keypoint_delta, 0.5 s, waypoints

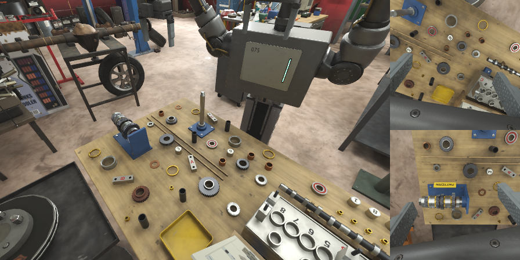R -133 190 704, 0 100 0, 84 0 -54, 110. L 204 132 579, 0 100 0, 84 0 -54, 110. Base. Camera 618, 0 67 75, 100 0 0

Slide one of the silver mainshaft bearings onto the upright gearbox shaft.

B530500500
